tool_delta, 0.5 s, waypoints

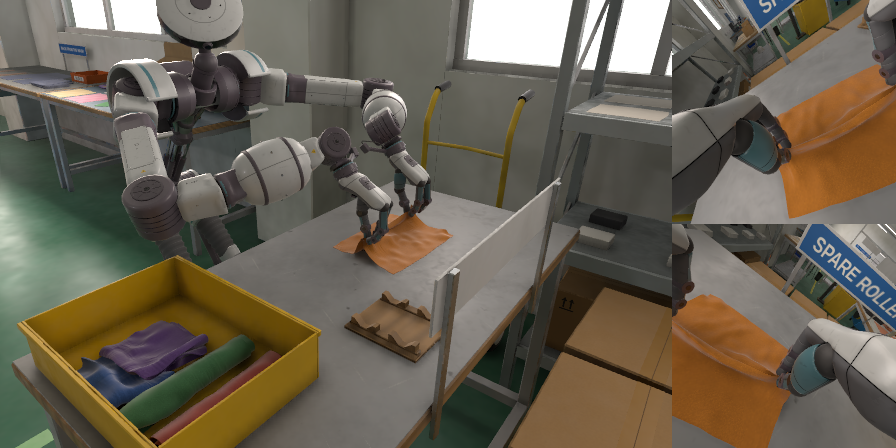R 96 557 1130, -1 100 0, 81 0 -59, 0, tips 20 48 153, 27 65 155, 6 62 153. L 220 562 1315, 0 100 0, -81 0 58, 0, tips 22 -52 151, 29 -69 154, 6 -65 152. Base. Camera 1465, 0 42 91, 100 -1 0

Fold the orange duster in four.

R499490469500500502500t505530488i502478490m500493496 L499505467500500501500t503478491i500517493m501503499 B500500500
